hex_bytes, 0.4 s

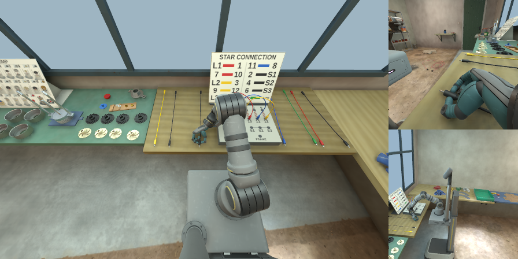R 25 666 331, -1 69 -72, -100 0 1, 7, tips 15 21 90, 16 45 91, 5 37 62. Base. Head 0 57. Camera 664, 0 84 54, 100 0 0

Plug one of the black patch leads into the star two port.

8347FF7D2800800800FFF8088807DB8177967C58008007D8800800800800800
